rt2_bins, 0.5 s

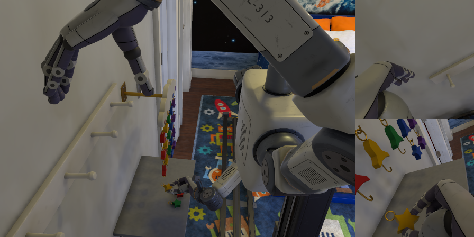R 346 -275 103, 89 -15 -43, -17 -99 -1, 12, tips 15 26 125, 16 61 125, 7 45 64, -10 42 57, -21 41 51. L 414 369 921, 0 0 -100, -100 0 0, 96, tips 15 12 123, 21 -106 124, 4 -106 125, -13 -107 122, -28 -104 102. Base. Camera 310 763 1120, 1 -85 -53, -100 -1 0

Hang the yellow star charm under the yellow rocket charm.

0 101 98 155 115 59 135 255 128 128 128 128 128 128 128 128 128 128 129 128 128 128 128 128 128 128 128 128 128 0 128 128 128 128 128 128 128 128 128 128 128 128 128 128 128 128 128 128
